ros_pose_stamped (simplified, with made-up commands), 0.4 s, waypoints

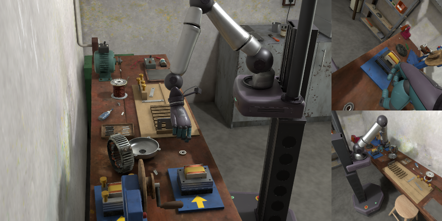R 377 235 128, 6 -3 -100, -38 92 -5, 14, tips 17 27 106, 17 67 108, 6 43 74, -10 40 66, -21 39 59. Base. Camera 387 1650 994, 4 -89 -46, -100 -5 2
pose: {position: {x: 0.3767, y: 0.2352, z: 0.1283}, orientation: {x: -0.196, y: 0.980, z: -0.020, w: 0.026}}
gripper: {position: 0.0137}
thumb: {thumb_x: 0.0169, thumb_y: 0.0266, thumb_z: 0.1063}
index: {index_x: 0.0172, index_y: 0.0672, index_z: 0.1077}
middle: {middle_x: 0.0064, middle_y: 0.0435, middle_z: 0.0742}
ring: {ring_x: -0.0098, ring_y: 0.0403, ring_z: 0.0661}
little: {little_x: -0.0210, little_y: 0.0394, little_z: 0.0593}
base: {forward: 0.0000, left: 0.0000, turn_left: 0.000}

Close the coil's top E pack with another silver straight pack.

pose: {position: {x: 0.4034, y: 0.1390, z: 0.1280}, orientation: {x: 0.070, y: 0.997, z: -0.019, w: 0.034}}
gripper: {position: 0.0142}
thumb: {thumb_x: 0.0169, thumb_y: 0.0258, thumb_z: 0.1062}
index: {index_x: 0.0168, index_y: 0.0671, index_z: 0.1078}
middle: {middle_x: 0.0063, middle_y: 0.0435, middle_z: 0.0746}
ring: {ring_x: -0.0099, ring_y: 0.0403, ring_z: 0.0664}
little: {little_x: -0.0215, little_y: 0.0394, little_z: 0.0586}
base: {forward: 0.0001, left: -0.0001, turn_left: 0.000}
